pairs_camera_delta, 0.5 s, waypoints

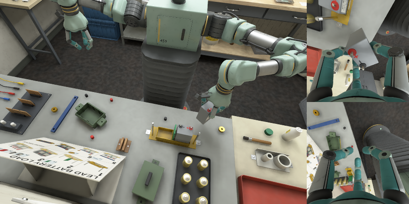R -320 -263 760, -2 58 82, 85 -42 32, 27, tips 0 -22 146, 19 11 147, -19 10 146. L 257 38 736, -2 58 82, -62 -65 44, 40, tips 0 40 147, 15 -16 142, -14 -16 142. Base. Camera 776, 2 -57 -82

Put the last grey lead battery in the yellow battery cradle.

R: position x=-1 y=+1 z=-1 rotation rx=+0.2 ry=+0.3 rz=+0.3 thumb thumb_x=+0 thumb_y=+0 thumb_z=+0 index index_x=+0 index_y=+0 index_z=-1 middle middle_x=+0 middle_y=+0 middle_z=+0 | L: position x=-59 y=-21 z=-48 rotation rx=+0.8 ry=-20.7 rz=-29.9 grip=-17 thumb thumb_x=+0 thumb_y=-35 thumb_z=-14 index index_x=-15 index_y=+18 index_z=-12 middle middle_x=+14 middle_y=+18 middle_z=-12 | base forward=+0 left=+0 turn_left=+0.0
